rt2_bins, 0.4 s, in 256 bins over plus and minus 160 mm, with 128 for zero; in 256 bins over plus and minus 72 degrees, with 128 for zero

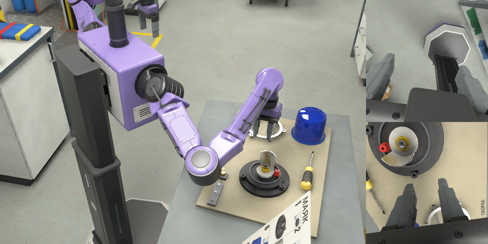R 320 -448 1008, 0 1 -100, -52 86 1, 34. L 323 275 1114, 0 0 -100, 0 -100 0, 94. Base. Camera -467 -1158 1864, 44 66 -61, 82 -57 -3

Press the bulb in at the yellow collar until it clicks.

0 128 128 128 128 128 128 162 128 128 128 128 128 128 0 128 128 124
